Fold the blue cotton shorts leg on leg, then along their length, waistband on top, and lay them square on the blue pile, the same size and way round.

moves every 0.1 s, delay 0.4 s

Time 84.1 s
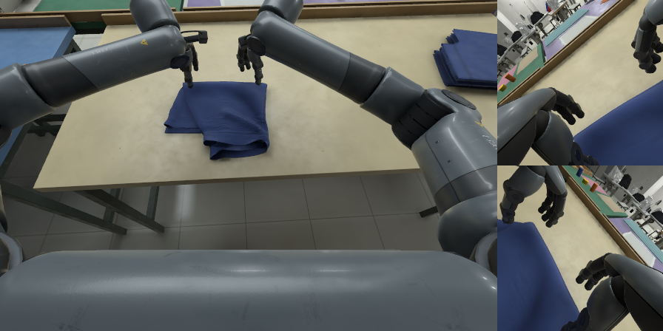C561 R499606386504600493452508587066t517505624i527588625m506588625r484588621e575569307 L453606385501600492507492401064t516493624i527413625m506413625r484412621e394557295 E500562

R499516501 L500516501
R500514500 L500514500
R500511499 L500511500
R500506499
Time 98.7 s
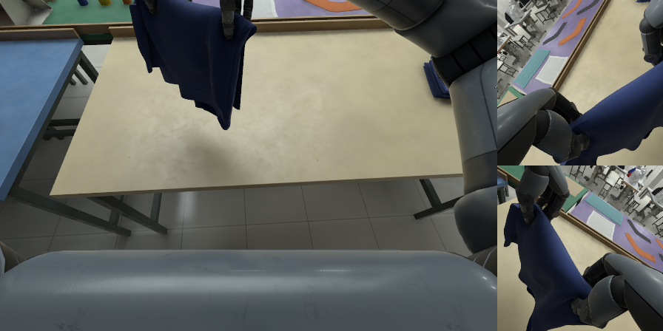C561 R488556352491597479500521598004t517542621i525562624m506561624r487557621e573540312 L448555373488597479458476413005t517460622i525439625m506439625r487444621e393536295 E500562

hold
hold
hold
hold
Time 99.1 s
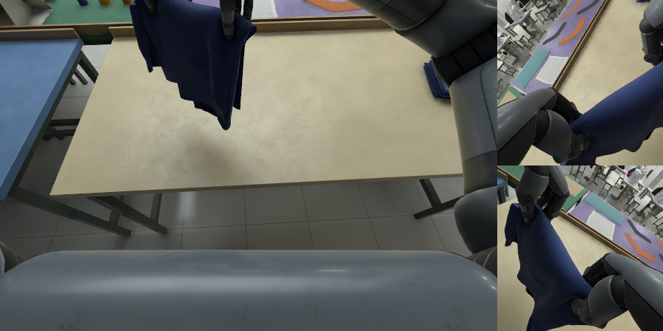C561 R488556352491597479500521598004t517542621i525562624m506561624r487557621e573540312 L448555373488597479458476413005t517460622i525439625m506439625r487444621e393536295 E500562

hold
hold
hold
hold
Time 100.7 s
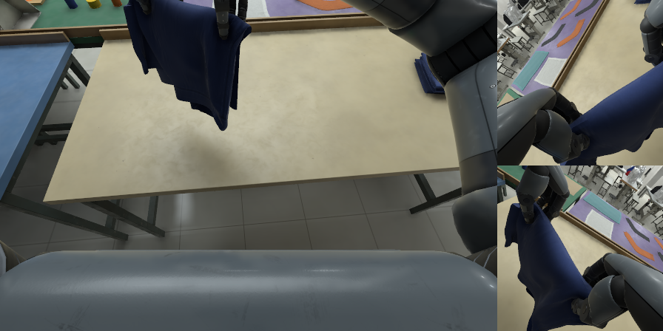C561 R485556351491597478498522598004t517542621i525562624m506561624r487557621e570540313 L445555372489597479460476412005t517460622i525439625m506439625r487444621e391536293 E500562

R485499497500497501500 L483499493499497500500 B500500481
R484499497500496501500 L481499492499497500500 B500500480
R484499497501496500500 L480500491500496500500 B500500479
R483500496501496500500 L480500490500496500500 B500500478
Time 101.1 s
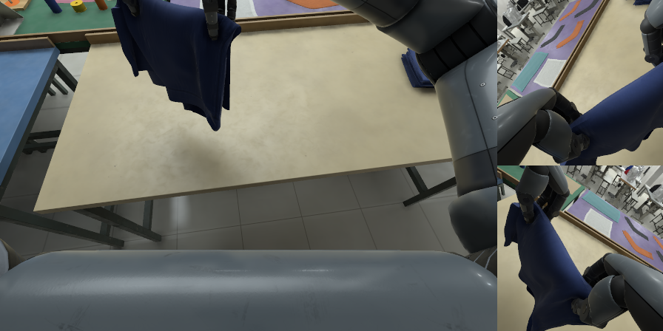C561 R480555351493597478494522597004t517542621i525562624m506561624r487557621e566539314 L439555370490597479463477410005t517460622i525439625m506439625r487444621e388536289 E500562

R481499495500496500500 L479499490500496500500 B500500477
R481499496500496500500 L479499490500496500500 B500500477
R481499495500496501500 L478499489500496501500 B500500477
R480499495500496501500 L477499488500495501500 B500500476
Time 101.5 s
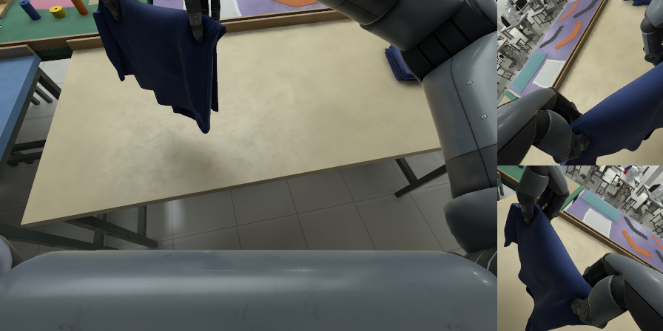C561 R473555350494597478489521597004t517542621i525562624m506561624r487557621e561538315 L431555367491597478468476408005t517460622i525439625m506439625r487444621e383535283 E500562

R480499494500496500500 L478499487500495500500 B500500476
R480499493500495500500 L478499486500496500500 B500500476
R479499493500495501500 L477499486499496500500 B500500476
R480499493500496501500 L477499486500495500500 B500500476
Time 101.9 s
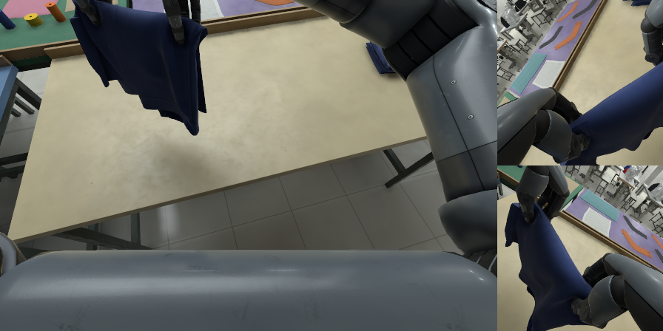C561 R464556348495597477483522596004t517542621i525562624m506561624r487557621e554538316 L421555362492597478474476406005t517460622i525439625m506439625r487444621e379534275 E500562

R481500493500496500500 L478500486500495500500 B500500477
R480500492501495500500 L479499485500495500500 B500500478
R480499492501495501500 L479499484500496500500 B500500478
R481499492500496501500e488493497 L479499484500496500500 B500500479
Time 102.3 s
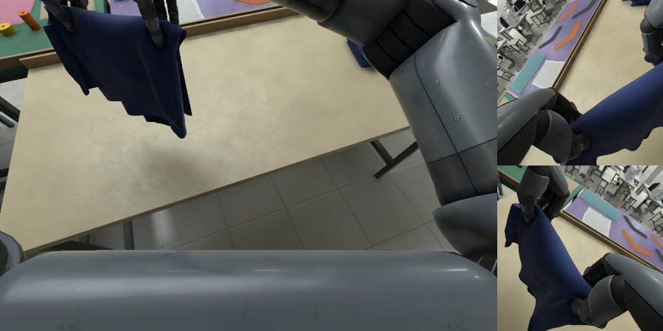C561 R455555345497597477476522594004t517542621i525562624m506561624r487557621e547536316 L411555356494597477481476405005t517460622i525439625m506439625r487444621e375531265 E500562

R483499491500496500500e487494497 L481499485499496500500e501485477 B500500480
R484499492500496500500e487497497 L482499486499496500500 B500500481
R484499492500496500500 L483499486500496500500 B500500482
R485499492500496500500 L484500486500496500500 B500500483
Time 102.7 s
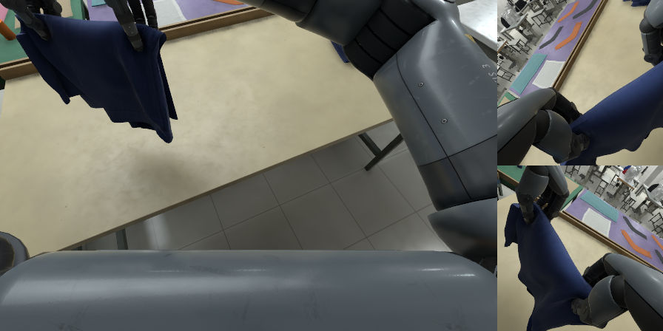C561 R446555342498597477469521593004t517542621i525562624m506561624r487557621e540535315 L401555349496597477488477404005t517460622i525439625m506439625r487444621e373526254 E500562

R485499492500497501500 L484499487500496500500 B500500484
R486499492500497501500 L486499487500497500500 B500500486
R488499493500497500500 L487499488500497501500 B500500487
R489499493500497500500 L489499489500497500500e505489486 B500500489
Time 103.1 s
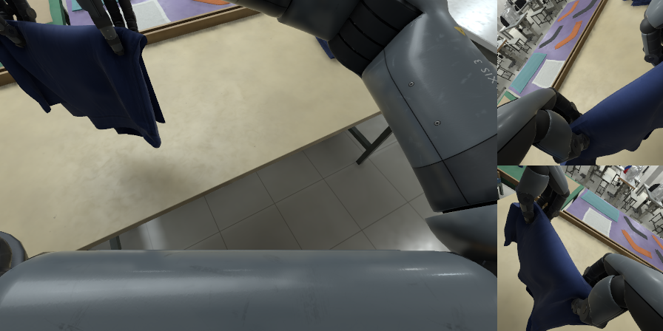C561 R438555338500597477463522590004t517542621i525562624m506561624r487557621e534533313 L394554343497597476494476403005t517460622i525439625m506439625r487444621e374520245 E500562

R491499494500498501500 L490500490500497500500 B500500491
R492500494500498501500 L491499491 B500500493
R493500495500498500500 L492499492500498500500 B500500494
R494499497 L494499494 B500500495
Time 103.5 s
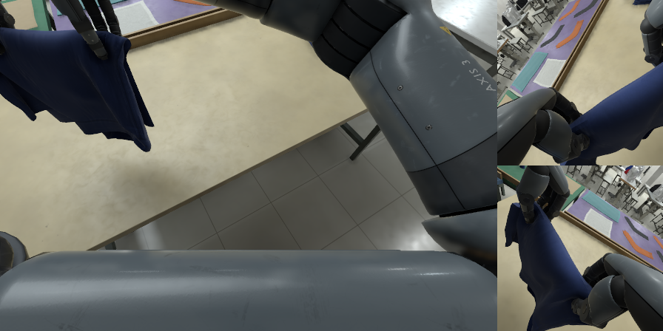C561 R432555335501597476459522588004t517542621i525562624m506561624r487557621e529532311 L387554338498597476499476403005t517460622i525439625m506439625r487444621e376516238 E500562

R495499497500499500500 L495500495
R497499497 L497500496500499500500
R498499498500499501500 L497499496
R498499499 L498499497
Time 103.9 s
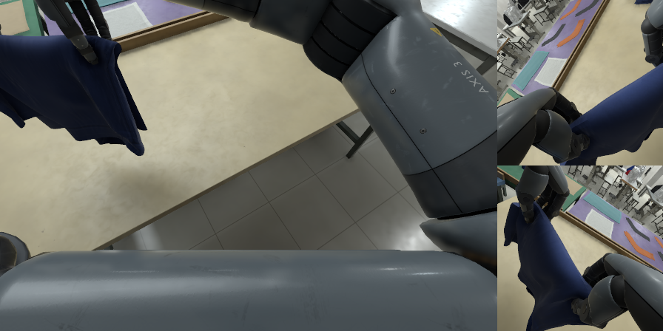C561 R429555333502597476456522587004t517542621i525562624m506561624r487557621e526532310 L384555334500597476502476403005t517460622i525439625m506439625r487444621e378512233 E500562

hold
hold
hold
hold
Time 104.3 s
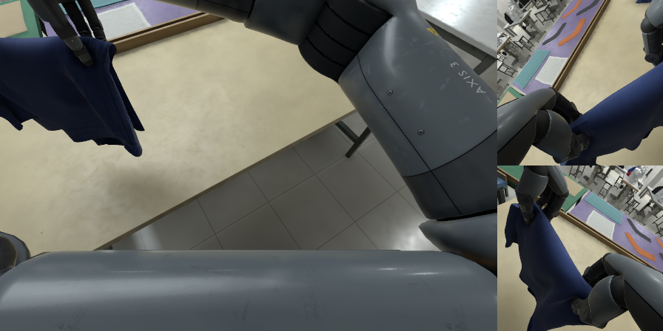C561 R427555332502597476455522586004t517542621i525562624m506561624r487557621e525531310 L382555333500597476503476403005t517460622i525439625m506439625r487444621e379511231 E500562

hold
B500500499
B500500494
B500500485
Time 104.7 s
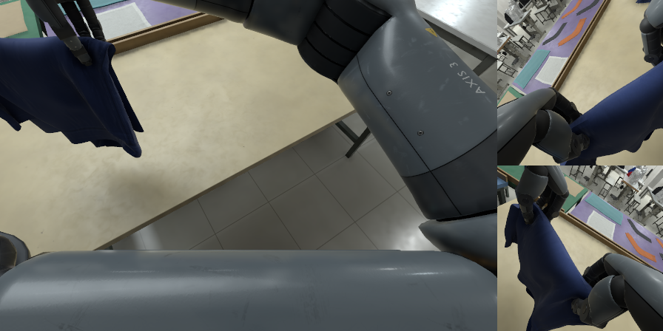C561 R427555332502597476455522586004t517542621i525562624m506561624r487557621e524531309 L382555332500597476503476403005t517460622i525439625m506439625r487444621e379511231 E500562

B500500473
L502499501 B500500463
B500500454
R502499501 L502499501 B500500447
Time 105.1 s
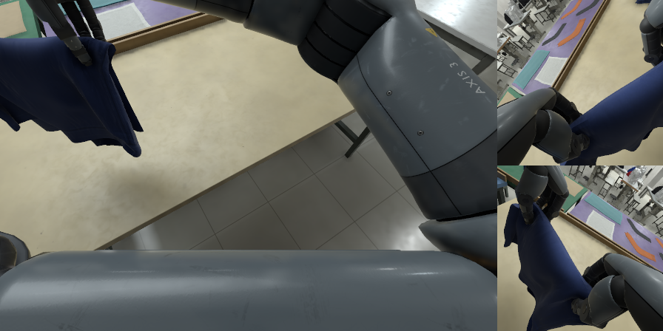C561 R427555332502597477455522586004t517542621i525562624m506561624r487557621e524531310 L382555333500597477503477403005t517460622i525439625m506439625r487444621e379511230 E500562

B500500440
R502499500 B500500435
L501499500 B500500429
L502499500 B500500425
